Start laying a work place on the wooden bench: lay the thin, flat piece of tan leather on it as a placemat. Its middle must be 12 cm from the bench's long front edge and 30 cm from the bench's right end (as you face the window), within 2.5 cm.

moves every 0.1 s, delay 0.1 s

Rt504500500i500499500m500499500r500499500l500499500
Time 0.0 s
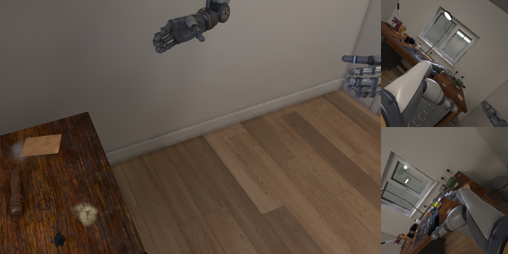C542 R490606459496500400400506504096t515488623i521606624m504606625r487607622l472604602e533549531 L587601419403507525526522594096t515512623i521394624m504394625r487393622l472396602e662557467

Rt516508501i501500500m500486501r500491501l500492504
Rt516517502i501487503r499486503l497488506
Rt513531503i501486503m499486500r497486502l497488505
Rt507532501i500486503m500487500r498486501l497488504
Rt505534496i500486501m500488500r499486500l499489503
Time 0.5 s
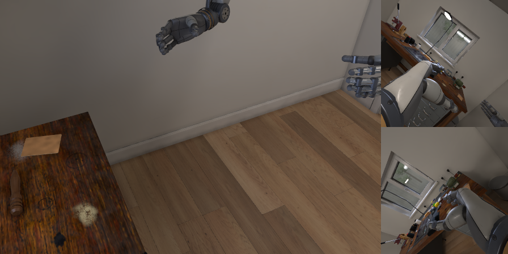C542 R490606459496500400400506504067t532510626i522593627m503591626r486592624l469591608e533549531 L587601419403507525526522594096t515512623i521394624m504394625r487393622l472396602e662557467

Rt505533492i499486501m500490500r501486500l501489502
Rt504532488i499487500m500490500r501487499l502492501
Rt503529484i499490499m500490499r501487498l502495500
Rt500527481i500494499m500490499r501488498l501496500
Rt498524479i500495499m500492500r501490499l501496500
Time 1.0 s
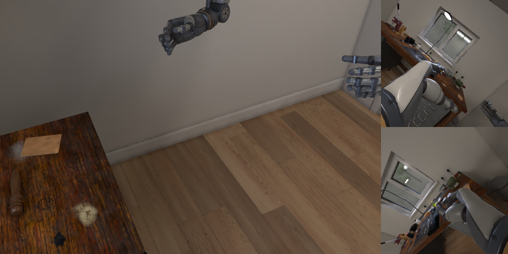C542 R490606459496500400400506504000t538559612i521574628m504574626r486571623l470578611e533549531 L587601419403507525526522594096t515512623i521394624m504394625r487393622l472396602e662557467

Rt497520479i500495499m500495500r501492499l501496500
Rl501497499
Rt498506491i500496498l501497499
R494499498503500502500t498503496i500497499l501497499
R485496494508501505500t501502496l500497499
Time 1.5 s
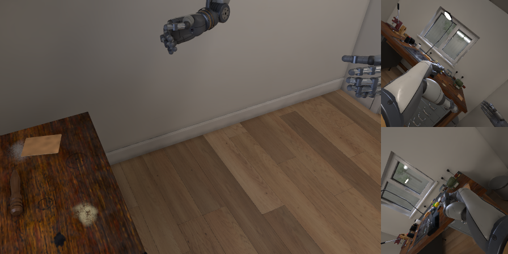C542 R490606459496500400400505504000t537582590i521568626m504567626r487561621l473573610e533549531 L587601419403507525526522594096t515512623i521394624m504394625r487393622l472396602e662557467

R475494490512501507500t508502493l500498500
R467493486515501509500l502499500
R463492485516502509500t508503493l502500500
R463492485516502509500t507503493l502500499
R462492484517502510500t507503493
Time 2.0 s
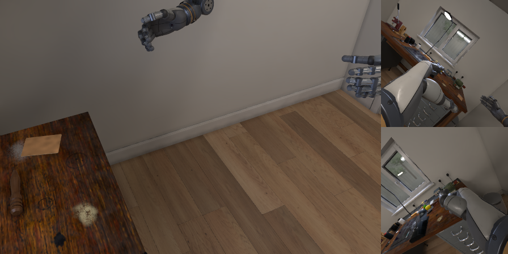C542 R474604453492524403401490506000t546584582i521567626m504567626r487561621l473570609e529547533 L587601418403507525526522594096t515512623i521394624m504394625r487393622l472396602e662557467

R462492484517501510500t506504492
R461492484517502510500t504503493
R462492484516502509500
R463493484516502509500
R463493483516502510500
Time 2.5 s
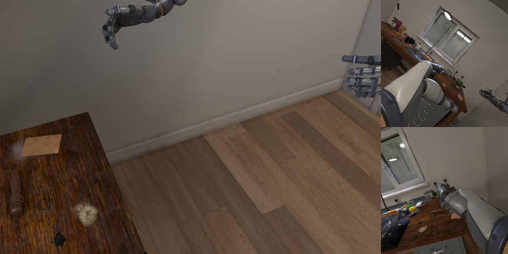C542 R451600444482553417405470501000t554589572i521567626m504567626r487561621l473570609e526553525 L587601419403507525526522594096t515512623i521394624m504394625r487393622l472396602e662557467

R463494484516502510500
R462493484517502510500
R462493484517502509500
R462493483517502510500
R463493483516502510500
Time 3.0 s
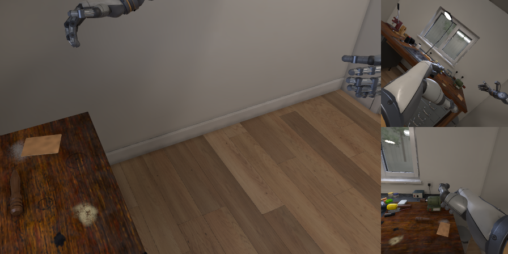C542 R430597436469571437411454492000t554589571i521567626m504567626r487561621l473570609e521562506 L587601419403507525526522594096t515512623i521394624m504394625r487393622l472396602e662557467

R462493483516502510500
R462493483516502510500
R462493483516502510500
R464494484517502510500
R466494485516502510500
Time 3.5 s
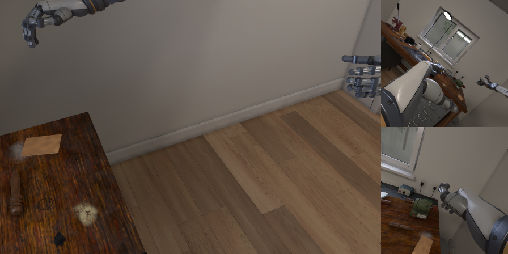C542 R411594429455579459419445481000t554589571i521567626m504567626r487561621l473570609e511561489 L587601419403507525526522594096t515512623i521394624m504394625r487393622l472396602e662557467

R472495487514502509500
R480496491512501507500
R489498495508501505500t499500499
hold
R500500499501500500500
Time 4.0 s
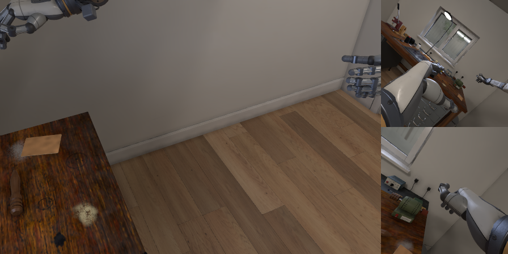C542 R399592425445580477426440470000t553589571i521567626m504567626r487561621l473570609e503556473 L587601418403507525526522594096t515512623i521394624m504394625r487393622l472396602e662557467

R500500500t499500500
Rt499500500
R500502500 L500501500
R500504500t499500499e500505501 L500504500e500504500
R500508500e500510501 L500509500e500509500
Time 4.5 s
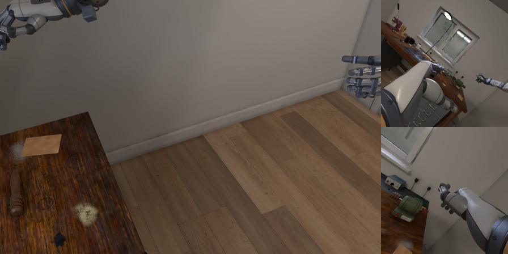C542 R399593425445580478426441470000t552589571i521567626m504567626r487561621l473570609e503556472 L587602419403507525526522594096t515512623i521394624m504394625r487393622l472396602e662557467

R500513500e500515501 L500513500e500514500
R500517500t502500501e500518501 L500517500e500517500
R500521500e500520500 L500521500e500521500
R500525500e500521499 L500524500e498522499
R500527500e499521498 L500526500e497524498
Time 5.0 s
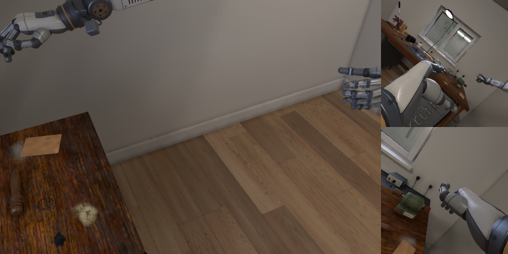C542 R399602425445580478426440470000t553589571i521567626m504567626r487561621l473570609e503563473 L587611419403507525526522594096t515512623i521394624m504394625r487393622l472396602e662565466

R500525500e500521499 L500525500e498523498
R500521500e500521500 L500522500e499521499
R500520500e500521500 L500521500e500521500
R500521500e500521500 L500521500e500521500
R500520500e500521500 L500520500e501521501
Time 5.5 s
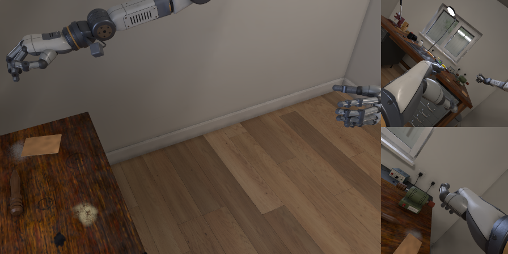C542 R399615425445580478426440470000t553589571i521567626m504567626r487561621l473570609e503575472 L587624419403507525526522594096t515512623i521394624m504394625r487393622l472396602e661578466

R500520500e500521500 L500520500e500520500
R500521500e500521501 L500521500e501521500
R500521500e500521500 L500521500e500521500
R500520500e500521500 L500520500e500521501
R500521499e500521500 L500521500e500521500
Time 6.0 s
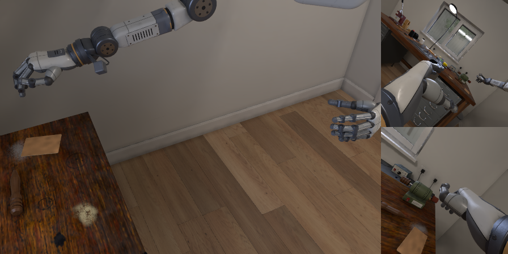C542 R399626425445580478426441470000t553589571i521567626m504567625r487561621l473570609e503586472 L587635419403507525526522594096t515512623i521394624m504394625r487393622l472396602e661589466

R500521500e500522500 L500521500e501521500
R500521500e500521500 L500521500e500521500
R500522500e500521500 L500522500e499521500
R500520500e500521500 L500520500e500521500
R500520500e500521500 L500520500e501521500
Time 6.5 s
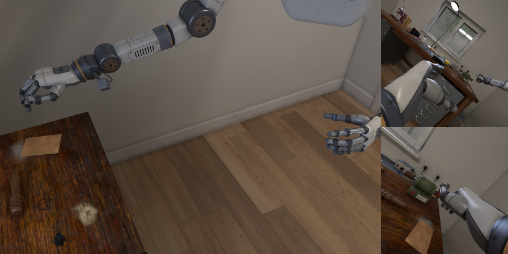C542 R399638425445580478426440470000t554589571i521567626m504567625r487561621l473570609e503597472 L587646419403507525526522594096t515512623i521394624m504394625r487393622l472396602e661600466

R500520500e500521500 L500520500e501520500
R500521500e500521500 L500520500e500521500
R500521500e500521500 L500521500e500521500
R500521500e500521500 L500521500e500521500
R500521500e500521500 L500521500e500521500
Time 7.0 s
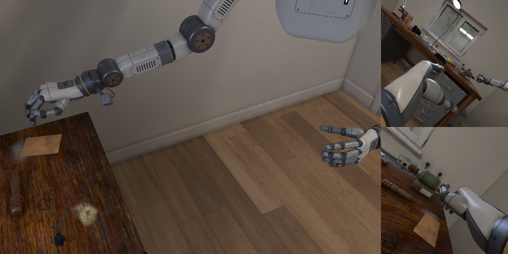C542 R399649425445580478426440470000t553589571i521567626m504567626r487561621l473570609e503609472 L587658419403507525526522594096t515512623i521394624m504394625r487393622l472396602e661612466

R500522500e500521500 L500522500e500522500
R500521500e500522500 L500521500e500521500
R500518500e501522501 L500519500e501520501
R500515500e501522502 L500515500e503518502
R500512500e501518502 L500511500e503514502
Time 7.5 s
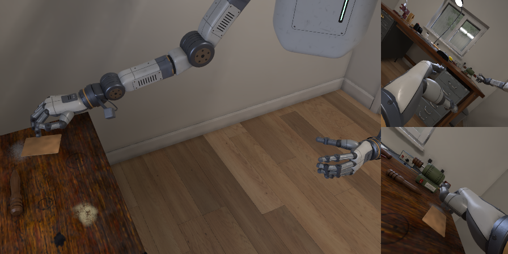C542 R399659425445580478426440470000t553589571i521567626m504567626r487561621l473570609e503620472 L587668419403507525526522594096t515512623i521394624m504394625r487393622l472396602e661623466

R500507500e501510501 L500507500e502508501
R500503500
hold
hold
L500501500
hold
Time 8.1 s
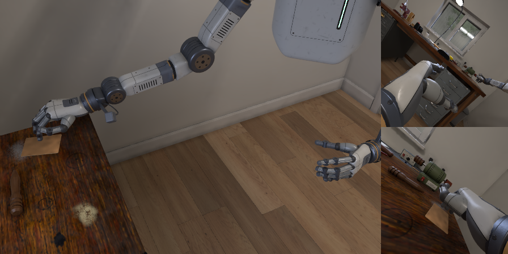C542 R399662425445580478426440470000t554589571i521567626m504567625r487561621l473570609e503625473 L587671419403507525526522594096t515512623i521394624m504394625r487393622l472396602e662627467

hold
R500503500
R500505499
R500506499
R501506500
R501506500
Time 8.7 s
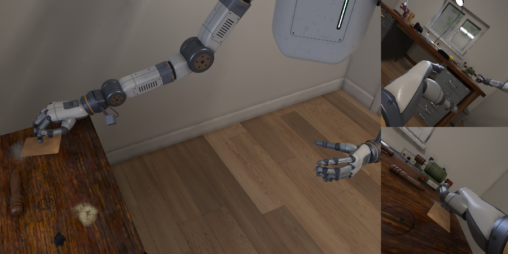C542 R399664424445580478426440470000t553589571i521567626m504567626r487561621l473570609e503625472 L587671419403507525526522594096t515512623i521394624m504394625r487393622l472396602e662627467

R500506499
R500506499
R500505500
R500506500
R500506500
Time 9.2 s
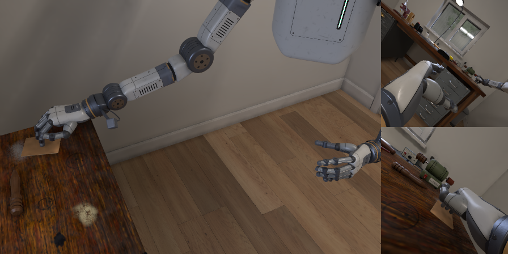C542 R400667424445580478426440470000t553589571i521567626m504567625r487561621l473570609e502624471 L587671419403507525526522594096t515512623i521394624m504394625r487393622l472396602e662627467

R500506500
R500506500
R500506500
R500506500
R501507500
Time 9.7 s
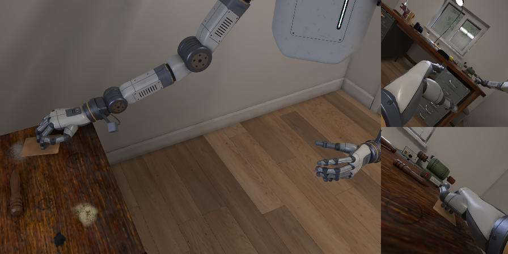C542 R400670424445580477426440470000t554589571i521567626m504567625r487561621l473570609e501623470 L587671419403507525526522594096t515512623i521394624m504394625r487393622l472396602e662627467

R500500500
hold
hold
hold
hold
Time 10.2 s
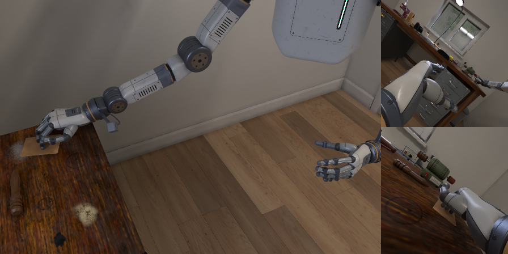C542 R400670424445580477426440470000t553589571i521567626m504567625r487561621l473570609e501623470 L587671419403507525526522594096t515512623i521394624m504394625r487393622l472396602e662627467

hold
R503501498500499500500
R509501493500497500500
R517502485500494500500
R525503475500492500500
R531503467500492500500
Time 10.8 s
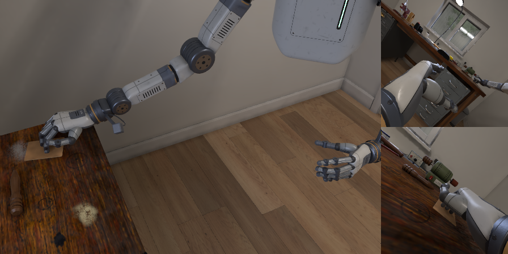C542 R404670419446580474428440465000t553589571i521568626m504568625r487561621l473570609e503625471 L587671419403507525526522594096t515512623i521394624m504394625r487393622l472396602e662627467

R533503462500492499500
R532503459500492499500
R530504457500492499500
R526504458500492499500
R522504462501491499500
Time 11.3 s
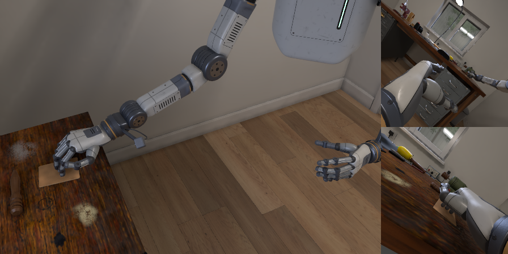C542 R421670398450580466434440456000t554589571i521568626m504568626r487562621l473570609e511628466 L587671419403507525526522594096t515512623i521394624m504394625r487393622l472396602e662627467

R517504469501492499500
R511504479500494499500
R507504487500495499500
hold
hold
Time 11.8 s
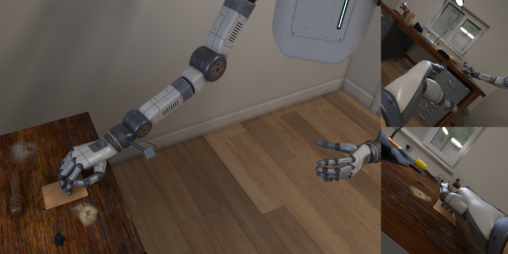C542 R427669385454580461439440448000t553589571i521568626m504568626r487562621l473570609e510626461 L587671419403507525526522594096t515512623i521394624m504394625r487393622l472396602e662627467

R500504500
hold
hold
R500493500t510489513i500510500m500510500r500517500l498507501
R501483500t510468531i500525499m501525499r499528500l499519500
R503469502t493439548i500534499m501532500r500537500l499529495
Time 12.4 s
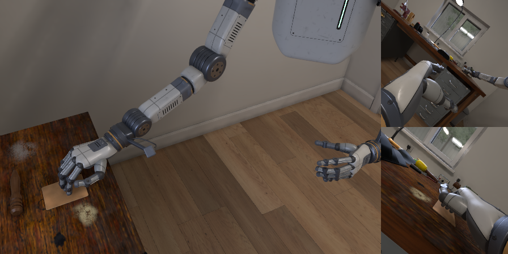C542 R427668385455580461439440448000t559584577i521573626m504573626r487570622l473574609e510626462 L587671419403507525526522594096t515512623i521394624m504394625r487393622l472396602e662627467

R507461505t456413541i500526499m500524501r501527500l500524494
R512459509t453435525m500517500r501516499l500515494
R516462513t464456504i500505499r500508499l500507497
R519467517t490482496r500505500
R521474518t495491497
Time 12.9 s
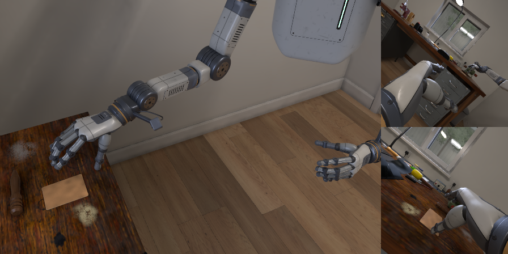C542 R434646391455580461439440448096t518491624i521605624m504606626r488606621l471604603e516632473 L587671419403507525526522594096t515512623i521394624m504394625r487393622l472396602e662627467

R518483516r500501500
R512490511
R506496505
R502499501l500501499
hold
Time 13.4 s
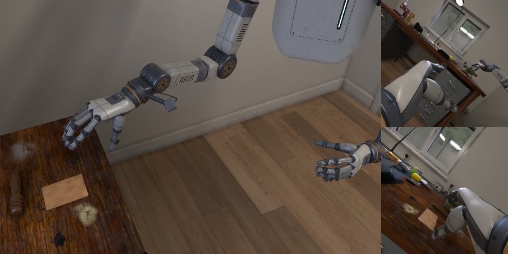C542 R440641397455580461439440448096t515488623i521605624m504607626r488607621l472603603e520634478 L587671419403507525526522594096t515512623i521394624m504394625r487393622l472396602e662627467

hold
hold
hold
hold
hold
